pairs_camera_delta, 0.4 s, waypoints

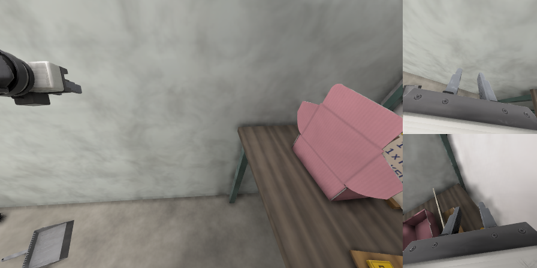R 776 16 266, 29 -9 95, 94 24 -26, 40. L -332 -109 374, -14 -11 98, 98 -12 13, 36. Base. Head 0 42. Camera 489, 0 -74 -67

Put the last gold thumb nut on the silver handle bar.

R: position x=+17 y=+76 z=+61 rotation rx=+0.1 ry=+2.3 rz=+1.4 | L: position x=+0 y=+0 z=+0 | base forward=+0 left=+0 turn_left=+0.0 | head pan=-0.2 tilt=+0.0
